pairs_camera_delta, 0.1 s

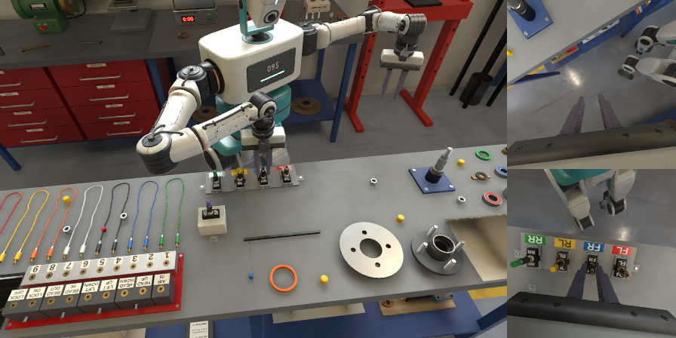R 32 5 1007, 3 68 73, 100 -8 3, 23. L 513 -280 1142, 3 68 73, -97 -16 20, 34. Base. Camera 797, -3 -68 -73

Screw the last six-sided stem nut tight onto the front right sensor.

R: position x=+0 y=+0 z=+0 rotation rx=-0.8 ry=-18.1 rz=-19.3 | base forward=+0 left=+0 turn_left=+0.0
